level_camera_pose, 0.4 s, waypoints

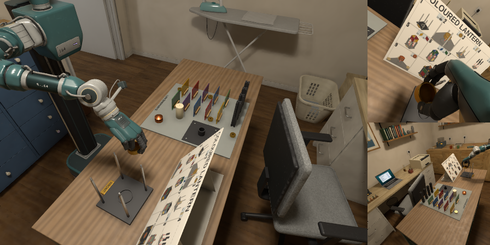R -160 579 474, 0 100 0, 88 1 -48, 40, tips 15 19 124, 24 74 126, 6 75 125, -10 35 64, -20 39 55. Base. Camera 769, 1 70 71, 100 -2 0
R460645369500600500588501452040t500500500i500500500m500500500r500500500l500500500 B500500500

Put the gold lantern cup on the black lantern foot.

R450637345499600500588501452026t502522495i499489497m500488496
